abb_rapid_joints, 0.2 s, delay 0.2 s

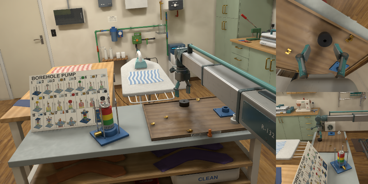R joints -2 91 264 264 0 -91 -25, 1037 31 85, 0 0 -100, 45 -89 0, 71. Torso joints 663. Camera -205 356 581, 94 -5 -35, -9 -99 -8
MoveAbsJ [-1.8,91.1,264.0,264.1,0.1,-91.2,-25.1], vmax, fine, tool0;
g_MoveTo 71.1;
Set_torso [663.5];

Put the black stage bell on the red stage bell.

MoveAbsJ [-1.3,90.9,266.1,266.1,0.0,-90.9,-25.6], vmax, fine, tool0;
